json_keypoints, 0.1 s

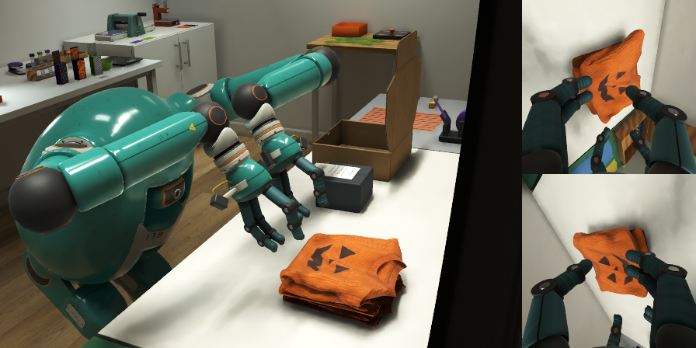R 544 -177 915, 57 6 -82, -80 24 -55, 46, tips 0 -32 146, 12 30 147, -12 31 146. L 531 -44 913, 61 -13 -78, 76 -16 63, 45, tips 0 32 146, 12 -31 147, -12 -30 147. Base. Camera 976 -997 1408, -46 80 -38, 87 49 -3
{"right": {"points": [475.2, -184.3, 1012.7, 570.5, -184.9, 932.7, 518.0, -168.9, 896.9], "thumb": [0.0, -31.9, 145.6], "index": [11.5, 30.5, 147.0], "middle": [-11.5, 31.1, 146.5]}, "left": {"points": [457.4, -29.1, 1006.7, 555.9, -49.7, 933.6, 506.1, -39.3, 892.7], "thumb": [0.0, 31.9, 145.6], "index": [11.5, -30.6, 146.8], "middle": [-11.5, -30.4, 146.9]}, "base": [0.0, 0.0, 0.000]}

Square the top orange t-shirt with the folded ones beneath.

{"right": {"points": [496.9, -189.2, 1025.0, 586.9, -195.4, 939.2, 534.2, -171.6, 907.5], "thumb": [0.0, -31.6, 145.6], "index": [11.5, 30.8, 147.0], "middle": [-11.5, 31.2, 146.4]}, "left": {"points": [475.2, -17.2, 1018.1, 569.4, -46.3, 942.3, 520.2, -28.4, 902.7], "thumb": [0.0, 31.7, 145.6], "index": [11.5, -30.8, 146.8], "middle": [-11.5, -30.6, 146.9]}}
